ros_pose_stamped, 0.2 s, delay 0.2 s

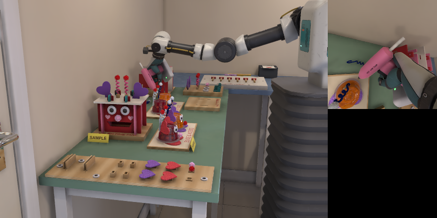R 631 -427 91, -28 10 -96, 71 -65 -28, 0, tips 10 28 123, 20 33 101, 5 36 101, -9 27 76, -20 31 85. Base. Camera 550 1283 434, 2 -96 -27, -100 -2 0
pose: {position: {x: 0.6308, y: -0.4269, z: 0.0908}, orientation: {x: -0.901, y: -0.408, z: 0.108, w: 0.104}}
gripper: {position: 0.0000}
thumb: {thumb_x: 0.0095, thumb_y: 0.0278, thumb_z: 0.1227}
index: {index_x: 0.0197, index_y: 0.0330, index_z: 0.1009}
middle: {middle_x: 0.0052, middle_y: 0.0357, middle_z: 0.1010}
ring: {ring_x: -0.0087, ring_y: 0.0271, ring_z: 0.0762}
little: {little_x: -0.0196, little_y: 0.0306, little_z: 0.0846}
base: {forward: 0.0000, left: 0.0000, turn_left: 0.000}

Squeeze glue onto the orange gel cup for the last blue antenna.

pose: {position: {x: 0.6309, y: -0.4269, z: 0.0916}, orientation: {x: -0.901, y: -0.407, z: 0.108, w: 0.104}}
thumb: {thumb_x: 0.0055, thumb_y: 0.0288, thumb_z: 0.1217}
index: {index_x: 0.0192, index_y: 0.0302, index_z: 0.0906}
middle: {middle_x: 0.0048, middle_y: 0.0333, middle_z: 0.0910}
ring: {ring_x: -0.0088, ring_y: 0.0271, ring_z: 0.0711}
little: {little_x: -0.0176, little_y: 0.0311, little_z: 0.0844}
base: {forward: 0.0000, left: 0.0002, turn_left: 0.000}
